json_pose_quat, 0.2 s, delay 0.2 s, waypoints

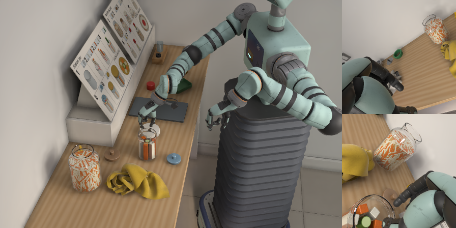R 542 100 168, 0 0 -100, 98 18 0, 12, tips 13 22 104, 12 57 106, 5 36 62. L 358 447 418, 0 -1 -100, -100 -4 0, 18, tips 13 -18 104, 13 -61 105, 5 -37 63. Base. Camera 742 1570 1383, -16 -77 -61, -98 19 2
{"right": {"position": [0.542, 0.100, 0.168], "rotation": [0.000, 0.642, 0.767, 0.001], "gripper": 0.012, "thumb": [0.013, 0.022, 0.104], "index": [0.012, 0.057, 0.106], "middle": [0.005, 0.036, 0.062]}, "left": {"position": [0.358, 0.447, 0.418], "rotation": [0.003, 0.720, -0.694, 0.003], "gripper": 0.018, "thumb": [0.013, -0.018, 0.104], "index": [0.013, -0.061, 0.105], "middle": [0.005, -0.037, 0.063]}, "base": [0.000, 0.000, 0.000]}

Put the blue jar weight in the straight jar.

{"right": {"position": [0.542, 0.101, 0.168], "thumb": [0.013, 0.021, 0.105]}, "left": {"position": [0.366, 0.472, 0.359], "rotation": [0.016, 0.741, -0.672, 0.005], "thumb": [0.012, -0.018, 0.105], "index": [0.012, -0.061, 0.105], "middle": [0.005, -0.037, 0.062]}, "base": [0.000, -0.001, 0.000]}
